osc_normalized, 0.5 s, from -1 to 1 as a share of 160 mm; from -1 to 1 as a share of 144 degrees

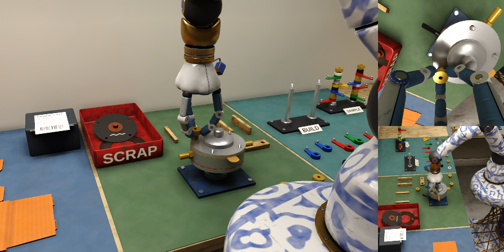R 468 -8 119, 0 1 -100, -99 13 0, 18, tips 0 -17 146, 14 8 145, -16 8 146. Base. Camera -65 379 429, 75 -52 -42, -56 -83 3

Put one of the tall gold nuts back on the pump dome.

[0.000, 0.000, 0.007, -0.002, -0.001, -0.025, 0.95, 0.000, -0.011, 0.001, 0.018, -0.002, 0.006, -0.007, 0.012, 0.008, 0.000, 0.000, 0.000]
